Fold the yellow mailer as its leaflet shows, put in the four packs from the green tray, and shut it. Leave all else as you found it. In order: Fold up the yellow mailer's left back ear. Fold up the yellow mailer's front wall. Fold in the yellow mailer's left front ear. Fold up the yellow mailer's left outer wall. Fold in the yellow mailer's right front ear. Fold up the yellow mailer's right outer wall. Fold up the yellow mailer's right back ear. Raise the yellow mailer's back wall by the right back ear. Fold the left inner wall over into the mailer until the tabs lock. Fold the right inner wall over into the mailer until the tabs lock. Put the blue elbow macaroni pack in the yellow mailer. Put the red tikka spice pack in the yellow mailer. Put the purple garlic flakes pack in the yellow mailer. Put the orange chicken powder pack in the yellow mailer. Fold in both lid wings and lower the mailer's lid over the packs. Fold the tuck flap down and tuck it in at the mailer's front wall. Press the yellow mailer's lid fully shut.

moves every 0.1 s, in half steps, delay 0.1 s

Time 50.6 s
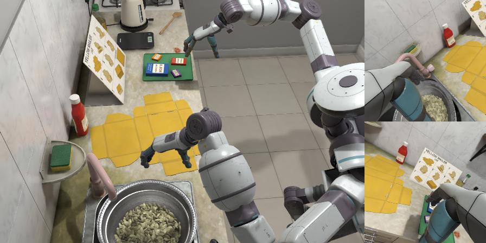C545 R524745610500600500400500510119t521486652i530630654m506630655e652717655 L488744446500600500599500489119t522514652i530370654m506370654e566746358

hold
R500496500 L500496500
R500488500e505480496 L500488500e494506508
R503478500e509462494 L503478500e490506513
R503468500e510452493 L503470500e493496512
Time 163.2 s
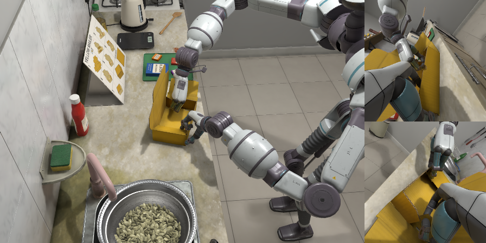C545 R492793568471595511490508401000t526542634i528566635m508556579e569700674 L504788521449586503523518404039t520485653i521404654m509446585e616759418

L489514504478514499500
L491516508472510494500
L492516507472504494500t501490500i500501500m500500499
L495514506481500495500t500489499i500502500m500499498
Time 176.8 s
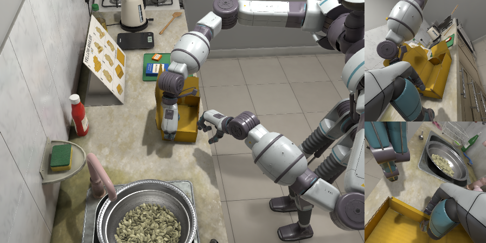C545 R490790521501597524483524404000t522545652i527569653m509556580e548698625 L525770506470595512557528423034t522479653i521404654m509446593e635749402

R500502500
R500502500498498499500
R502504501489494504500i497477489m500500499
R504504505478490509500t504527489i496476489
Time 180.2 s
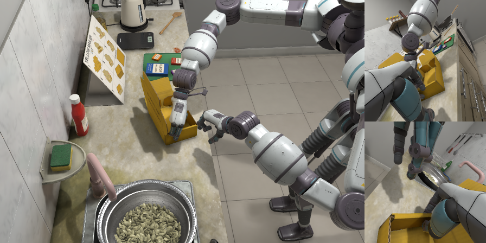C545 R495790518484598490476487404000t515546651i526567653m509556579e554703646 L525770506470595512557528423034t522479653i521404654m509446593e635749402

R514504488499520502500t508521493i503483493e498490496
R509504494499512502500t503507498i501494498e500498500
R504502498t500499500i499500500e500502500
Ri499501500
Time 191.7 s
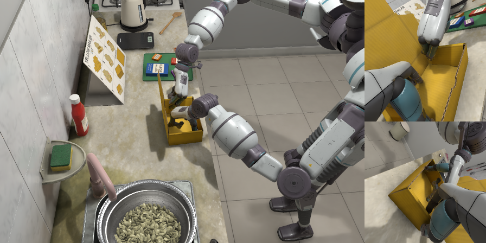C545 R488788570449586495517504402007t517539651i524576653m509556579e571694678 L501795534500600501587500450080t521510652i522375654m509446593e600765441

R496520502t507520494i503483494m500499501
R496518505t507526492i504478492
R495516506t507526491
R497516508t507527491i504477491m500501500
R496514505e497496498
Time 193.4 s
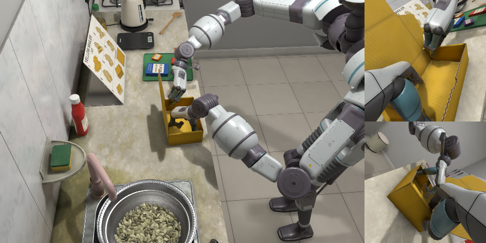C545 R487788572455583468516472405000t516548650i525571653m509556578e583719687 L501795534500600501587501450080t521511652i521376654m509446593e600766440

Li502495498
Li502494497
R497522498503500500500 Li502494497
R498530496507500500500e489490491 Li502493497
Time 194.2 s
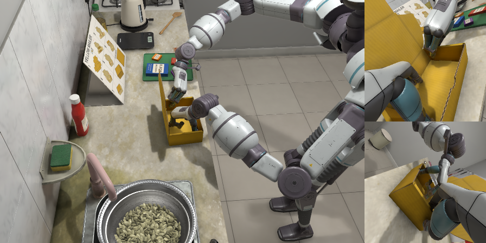C545 R487789572452583474516479404000t514550648i524572653m509556578e580714686 L501795534500600501587500450080t521510652i521373653m509446593e600765441

R496558495508498496500 Li502493497
Li503493497
Lt501495501i503492497
hold
R497552498t508513496i503482493 Li504492497
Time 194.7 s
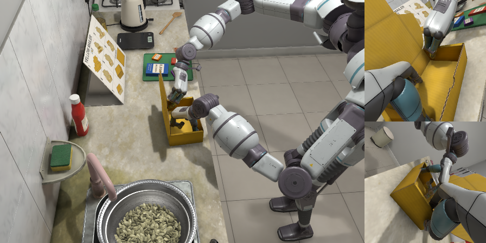C545 R487790571451584475516480403000t513551648i524573653m509556578e580713686 L501795534501600501587500450080t521510652i520373653m509446593e600765441

R497540498t503504499i501494498 Li504492497
R495522496t500499500i500499500
R495506496i500501500e489480494 Li504491497
R492490497t502499501e491476496 Li504491496
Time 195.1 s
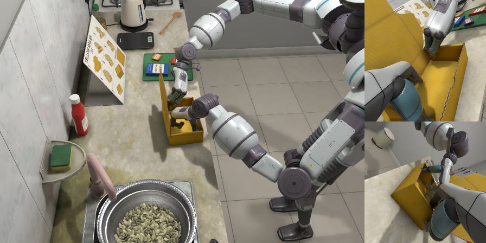C545 R488790571453585476516481403000t511549648i524574653m509556578e579711686 L501795534500600501587500450081t522511652i521374654m509446593e600766440

R492488497i500501500e495486496 Li504490496
Rt501499499i500503500e498494496
Rt502492501i499508501m500498503 Li503490496
Rt505484502i498513501m500499505
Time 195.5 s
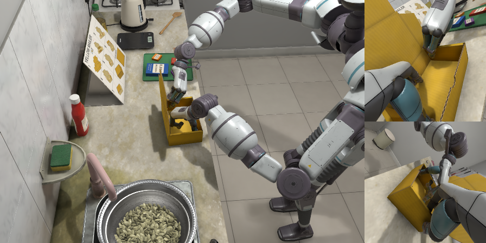C545 R487787571453585476517482403004t515542650i524578653m509555579e579710685 L500795534500600501587500450081t522510652i523372653m509446593e600765440

Rt507477503i498515501m500500507 L502526501
R499508502501500498500t505481502i498515501m500500508 Li501492496
Ri499511500m500500508
Rm500500506 Lt499495501i500492496
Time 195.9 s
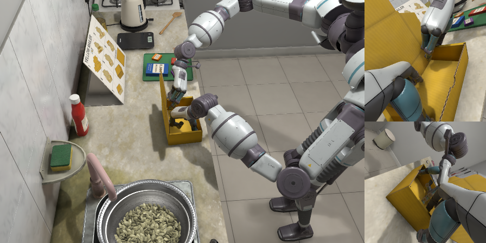C545 R487787571453585476517482403036t521520653i521596655m509554589e579709685 L500795534501600501586500450080t522509652i523371653m509446593e600765441

Ri500502500m500500504 Li500492496
Li500492496
R498492499t500498500i500501500 Li500493496
R502468494503500500500t500495500i500505500
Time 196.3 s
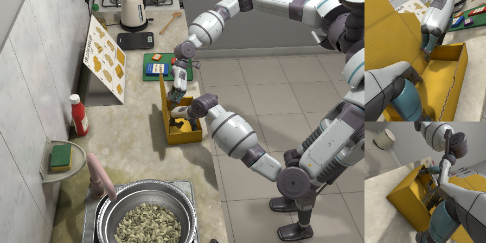C545 R488786571453585476517482403039t521518653i521599654m509554593e579709686 L501795534501600501586500450080t521509652i522371653m509446593e600765441

R510446497507500498500t500491500i500508500 L498514499
R521434509510500493500t500489500i500510500e503432510 L498492499t500495501
R523440535511500489500t500489500i500510500e514438518 L498464499500498503500
R515454569509502482500t500489500i500511500e527460528 L500434500t500500501i499499499
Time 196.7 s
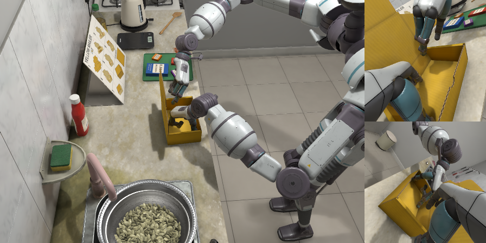C545 R491773574456588482516488402056t521506653i521610655m509554593e580696689 L500791534500600501587500450077t521505653i522370652m509446593e599764440

R505474595505506476500t500489500i500511500e530484530 L503422502500498500500t500504500i499503501e476468495
R494486604504506478500e528494526 L500420503t500504500i499503501e472466497
R479496603505506481500e519498517 L500430497498504503500t500503500e482468491
R467510598506506482500e508504506 L507452485496516509500i500501500
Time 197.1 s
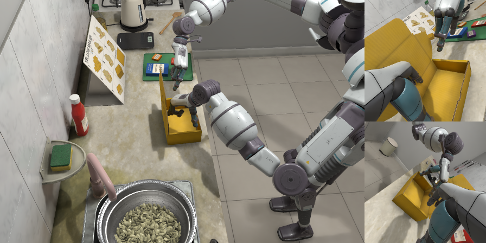C545 R490768595469594487510490401072t521495653i521621654m509554593e586693695 L501774534498600500586501450080t521509653i521374654m509446593e594757439

R459512597507506485500e498504499 L509466474493526515500
R457512596505506486500e492502494 L512480471493530520500
R459512597507508488500e489504491 L512486471493532520500
R456510597507508488500e485504486 L512486471493532520500
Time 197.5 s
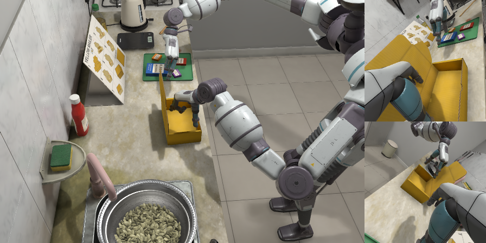C545 R481770616478597492505493400073t521495653i521621654m509554593e586694694 L502767528484599496573509432079t521510653i521375654m509446593e598753430

R456510597507506488500e480502480 L512486471493532520500
R457514596507506488500e475504476 L512492471493532520500
R459518590509506489500e471508472 L513490470493530520500
R464532580507504490500e467516467 L513490470493530520500
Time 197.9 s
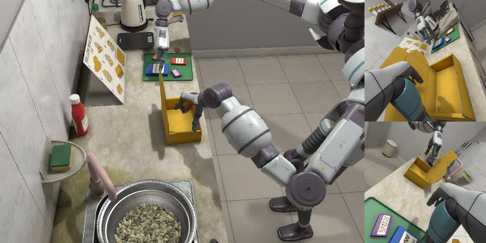C545 R472772637487599497500497400073t521495653i521621654m509554593e581696689 L505764522467594495553514416079t521510653i521375654m509446593e605750421

R473540558505504494500 L510486470493532520500
R487550527 L512488469491532518500
R498544506 L512490469491532518500
R501522498 L512486469493532520500
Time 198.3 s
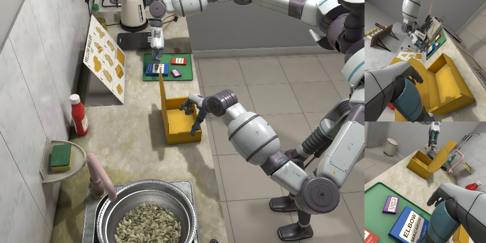C545 R468781645490599499499499400073t521495653i521621654m509554593e577700685 L507760516453588498529514405079t521510653i521375654m509446593e611745412

L509482469493532520500
L503482470492532517500
L492478471492534514500
L479470474493534510500
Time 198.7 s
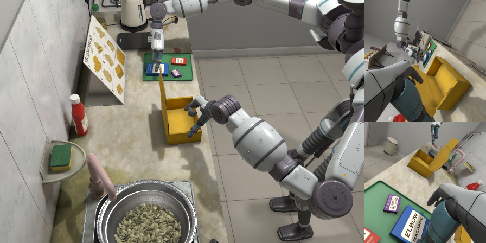C545 R469781645489599500499500400073t521495653i521621654m509554593e577700685 L507755509441581506502510400079t521510653i521375654m509446593e616740407

L463460479492534504500
L445448483491536498500
L440446487492534497500
L449454491494528495500
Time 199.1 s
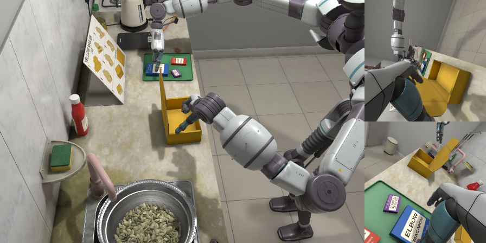C545 R469781645489599500498500400073t521495653i521621654m509554593e577700685 L497744505443580518476504403079t521510653i521375654m509446593e605735412

L466470494495518496500
hold
L498498499
hold
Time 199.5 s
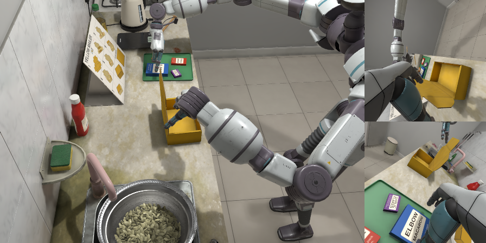C545 R469781645489599500499500400073t521495653i521621654m509554593e577700685 L493740505446582521468503405079t521510653i521375654m509446593e599732416

L500500500500500500500
hold
hold
hold
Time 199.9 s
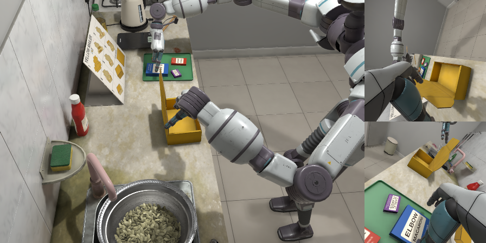C545 R469781645489599500499500400073t521495653i521621654m509554593e577700685 L493740505446582521468503405079t521510653i521375654m509446593e599732416

hold
Li501499500m500500505
Lt500502500i504498500m499496525
Lt500503499i507497500m497471550
Lt501503499i507497500m497434552
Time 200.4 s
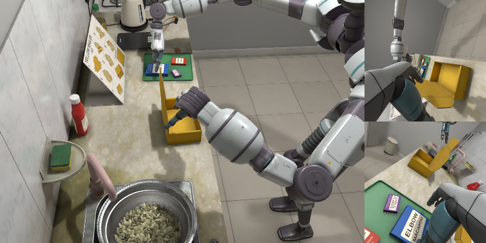C545 R469781645489599500498500400073t521495653i521621654m509554593e577700685 L493740505446582521468503405082t521511653i524373654m508445611e599732416

Lm499438532
Lt500501500m500458509
Lm500481500
hold
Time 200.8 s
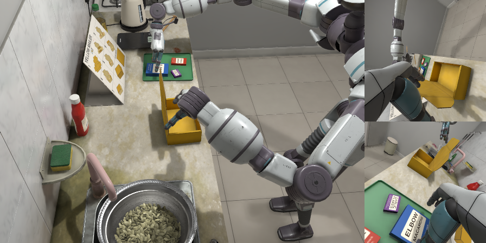C545 R469781645489599500499500400073t521495653i521621654m509554593e577700685 L493740505446582521468503405119t522513652i530370654m506376655e599732416

hold
Rt500499500i501501500m500500505
Rt500496500i504504500m499504525
Rt500494499i507507499m497530550
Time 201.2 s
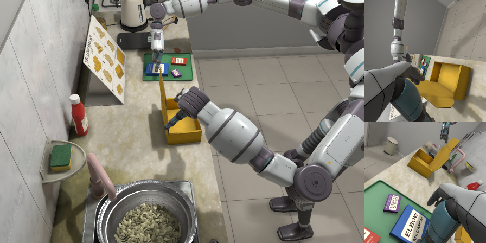C545 R469781645489599500499500400074t521494653i522622654m509554597e577700685 L493740505446582521468503405119t521514652i530370654m505370654e599732416

Rt501493499i507507499m497558551
Rm499567531
Rm500545510
Rm500522501
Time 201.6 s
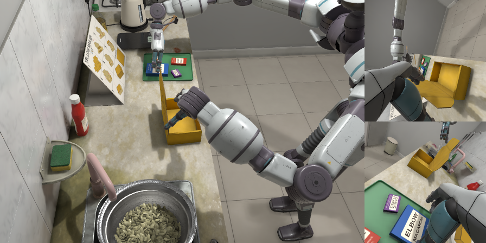C545 R469781645489599500499500400117t522486652i530630653m506618655e577700685 L493740505446582521468503405119t521514652i530370654m505370654e599732416

Rm500507500
hold
hold
R500520507t500507502i500498501m500498500
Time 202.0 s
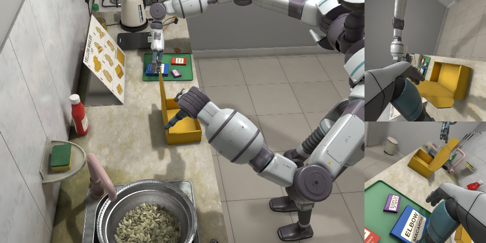C545 R469781645489599500499500400119t522486652i530630653m506630655e577700685 L493740505446582521468503405119t521514652i530370654m505370654e599732416

R500538513t500508502i500495502m500495500
R500546510
R498538506i500495501m500496500e492512491
R500532500i500498500m500496500
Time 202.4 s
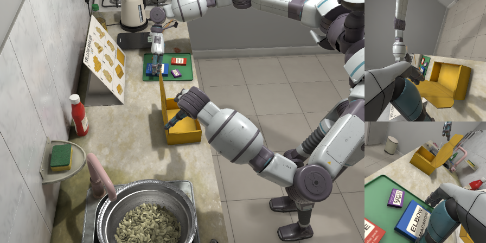C545 R469790647490599499499499400109t522494654i530622656m506625655e576705683 L493740505446582521468503405119t521514652i530370654m505370654e599732416

R500522500t499502500i500501499m500496500
R500514500t499503500m500495500
R500508500m500495500
Rt500503500i500508498m500495500
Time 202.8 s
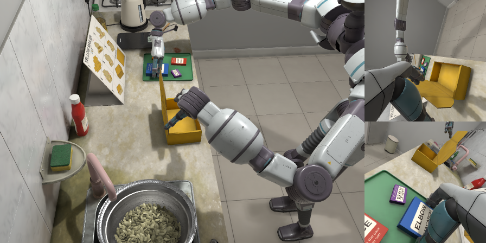C545 R468793647489599500498499400101t521497654i529618657m506619655e575706682 L493740505446582521468503405119t521514652i530370654m505370654e599732416

R500504500i501510498m500495500
R500504500t500502500m500495500
Rt500502500m500495500
R500502500m500500499
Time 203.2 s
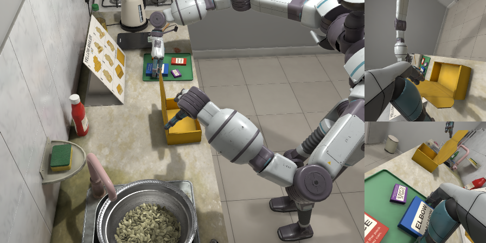C545 R468794647489599500499500400100t521500654i530626655m506614655e575707682 L493740505446582521468503405119t521514652i530370654m505370654e599732416

R500502500t500502500m500501500
R500504500t500502499
hold
R500504500t500503500
R500500500t500506500
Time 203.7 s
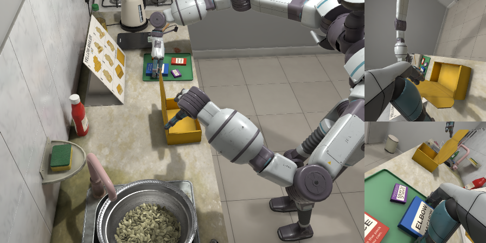C545 R468794647489599500498500400099t521501653i530627655m506615654e575707682 L493740505446582521468503405119t521514652i530370654m505370654e599732416

R500480500
R500456500t500505500
R500438500500500500500t500501500i500499500m500499500
R502440501t500505501i499497501m500497500e504468508
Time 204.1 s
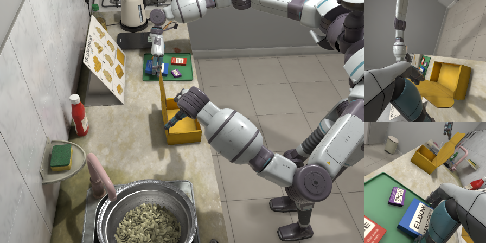C545 R468787647489599500499500400094t521506653i530626655m506615655e577703684 L493740505446582521468503405119t521514652i530370654m505370654e599732416

R500464500t500509501i499495502m500495500
R500488500
Rm500494500
hold
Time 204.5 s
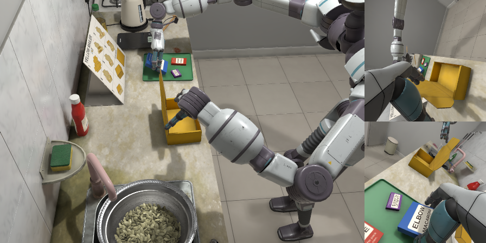C545 R469782647490599500499500400089t522509654i529620656m505615655e577701685 L493741505446582521468503405119t521514652i530370654m505370654e599732416

hold
Rt499507500i500499501
hold
hold
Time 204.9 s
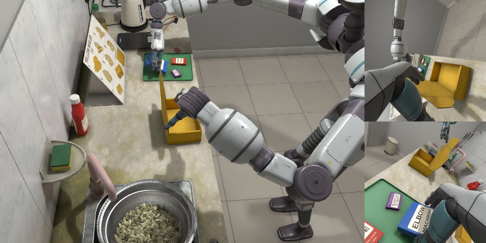C545 R469782647489599500499500400088t522509654i529619656m505615655e577701685 L493740505446582521468503405119t521514652i530370654m505370654e599732416

R500500500
hold
hold
R501518498
R501536498
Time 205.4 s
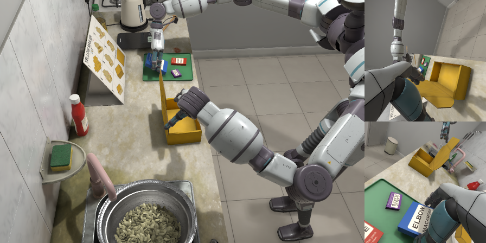C545 R469782647489599500498500400088t522509654i529619657m505615655e577701684 L493740505446582521468503405119t521514652i530370654m505370654e599732416

R500544500
R499536502
R500528500
R500522500t499505500m501495500
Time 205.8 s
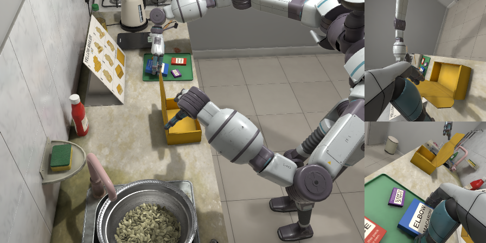C545 R469791647490599500499500400088t522509654i529619657m505615655e576706683 L493740505446582521468503405119t521514652i530370654m505370654e599732416

Rt500502500m500498500e497498498
Rt500499500m499500500
R500496500i500501500m500501500
R502494501t500499500m500501500
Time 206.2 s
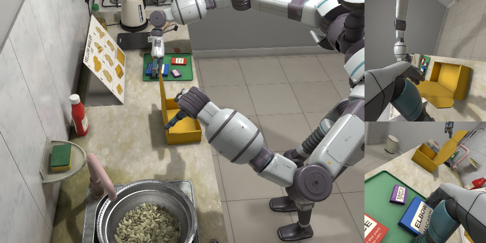C545 R469793647490599500498500400090t522507654i529619656m505616655e575706682 L493740505446582521468503405119t521514652i530370654m505370654e599732416

R502486501t500499500i500502500m500501500
R500478500t500497500m500503500
R500474500t500496500m500504500
R500476500t500492500i500505499m500504500
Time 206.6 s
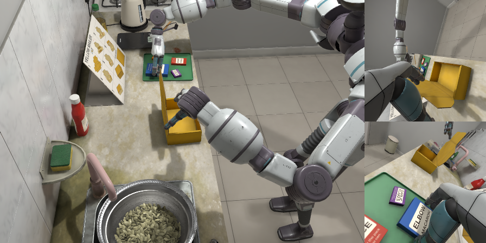C545 R469789647489599500499500400094t522505654i529620656m505619655e576704684 L493740505446582521468503405119t521514652i530370654m505370654e599732416

R500486500t500490500i500508498
hold
hold
hold
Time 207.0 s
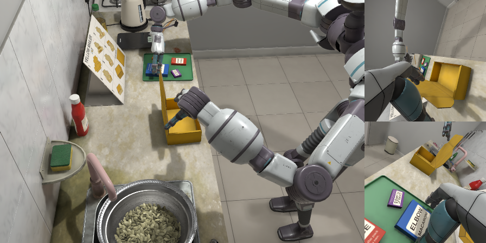C545 R469787647489599500498500400109t521495654i529626655m505622655e576703684 L493740505446582521468503405119t521514652i530370654m505370654e599732416

Ri500501500m501500500
Rt500499500i501500500
R501494498500502500500i500498500
R501486496500508500500i500496500
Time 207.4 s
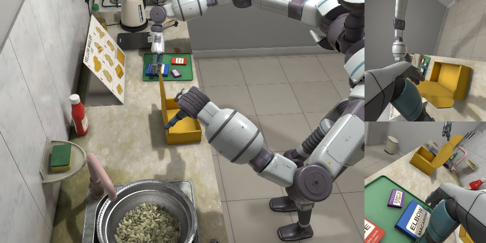C545 R469787647490599500498500400109t521494654i530625655m506622655e577703684 L493740505446582521468503405119t521514652i530370654m505370654e599732416

R501484496500508500500t500499500i500499500
Rt500503501i500500501m500499500
Rt500499500i500499500m500500499
Ri500499500
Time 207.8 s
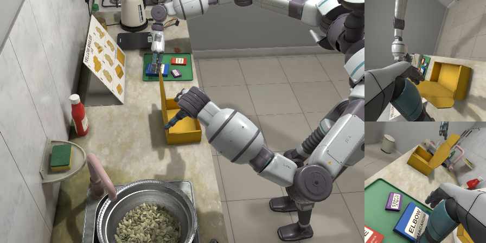C545 R469785646490599500494500400107t521494654i530623655m506621655e578702686 L493740505446582521468503405119t521514652i530370654m505370654e599732416

Rt500502500i500497500m500499500
R500498500t500508501i500495501m500498500
R500498500t500509501i500494501m500497500
R499498502t500496499i500502499m500501500
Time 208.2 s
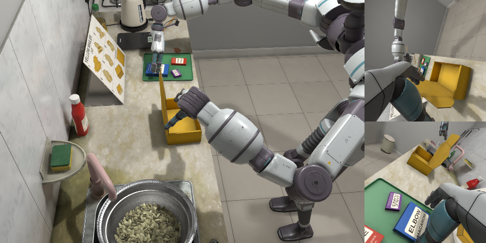C545 R469784646490599500494500400098t521501655i530618656m506619654e578702686 L493740505446582521468503405119t521514652i530370654m505370654e599732416

Rt500494498
hold
Rm500501500
Rt500499500
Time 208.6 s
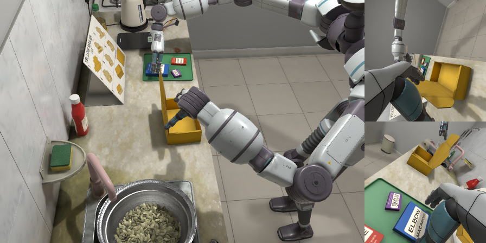C545 R469784646490599500494500400106t521495653i530622655m506621654e578702686 L493740505446582521468503405119t521514652i530370654m505370654e599732416

R500502500
R500518500
R500534500e495512494
R498542499e494514491
R498536499t500502500i500498500m500498500e496514492
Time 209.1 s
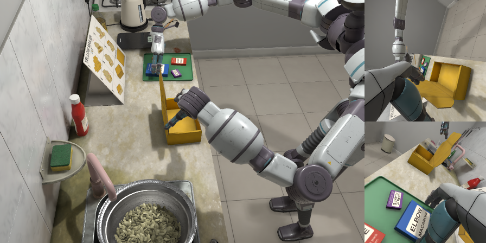C545 R469789646490599500494500400107t521494653i530622655m506621654e577704684 L493740505446582521468503405119t521514652i530370654m505370654e599732416

R500522500t500505500i500495500m500495500
R502508501i500495500m500495500
Rt500505500i500495500m500495500
R500502500t500505500i500495500m500495500
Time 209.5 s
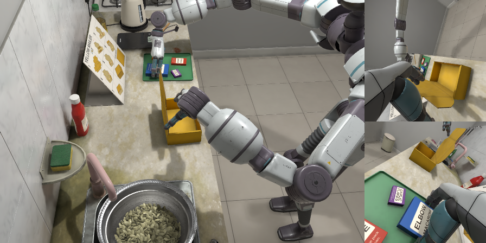C545 R469793646490599500494500400097t522499653i530617655m506617654e576706684 L493740505446582521468503405119t521514652i530370654m505370654e599732416

R500504500t500505500i500495500m500495500
Rt500504500i500495500m500495500
R500504500t500499500i500499500m500499500
Rt500503500i500498500
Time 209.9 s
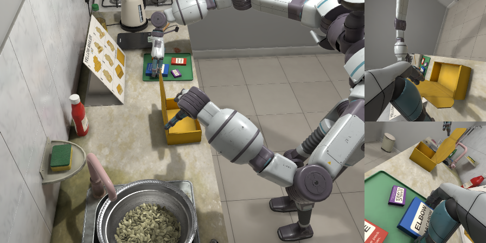C545 R469794646490599500495500400089t522503653i529612654m506612654e576706683 L493740505446582521468503405119t521514652i530370654m505370654e599732416

R500504500t500508501i500495501m500498500
R499506502t500512501i500493501m500497500
hold
R500504500i500493500m500496500
R500482500
R500458500
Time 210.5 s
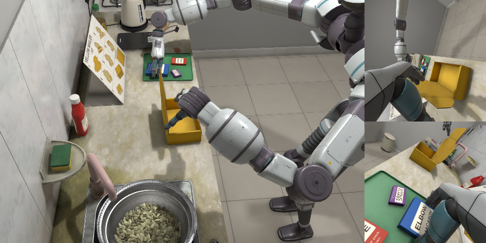C545 R469794646490599500494500400086t521505654i530611655m506612654e577706684 L493740505446582521468503405119t521514652i530370654m505370654e599732416

R500440500
R500440500e507468508
R501462498
hold
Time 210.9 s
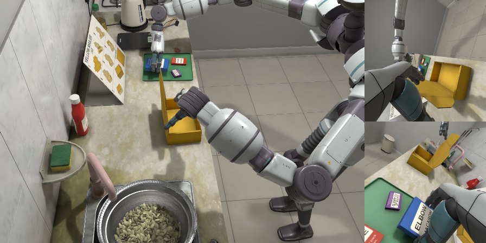C545 R469782646489599500494500400086t521504654i530611655m506611654e578700686 L493740505446582521468503405119t521514652i530370654m505370654e599732416

hold
hold
hold
hold
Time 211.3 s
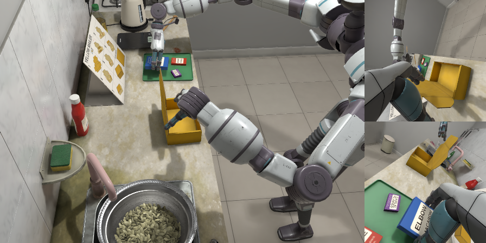C545 R468782646490599500494500400086t521504654i530611655m506611654e578700686 L493740505446582521468503405119t521514652i530370654m505370654e599732416

hold
hold
hold
R503484487
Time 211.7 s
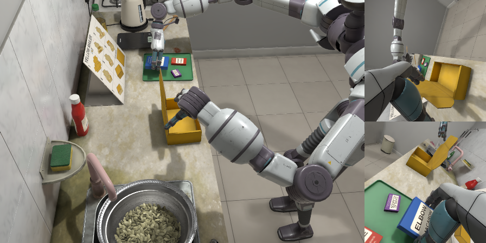C545 R469782646490599500494500400086t521504654i530611655m506611654e578700686 L493740505446582521468503405119t521514652i530370654m505370654e599732416

R506464472
R515448448
R523448427500498500500e507468510
R534464410500494500500e507470508
